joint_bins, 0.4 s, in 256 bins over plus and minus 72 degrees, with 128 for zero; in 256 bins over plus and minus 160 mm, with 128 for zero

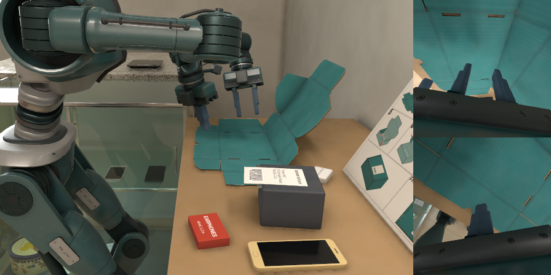R joints 88 11 -103 114 66 -80 64, 369 30 884, 28 5 -96, 65 -74 15, 0. L joints 73 38 -78 96 87 -69 128, 498 80 908, 9 -42 -90, 95 -24 21, 40. Torso joints 383. Base. Camera 260 -1001 1204, 10 94 -32, 99 -11 1

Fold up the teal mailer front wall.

129 121 130 122 144 127 95 1 121 122 127 114 136 134 144 93 128 128 128 128
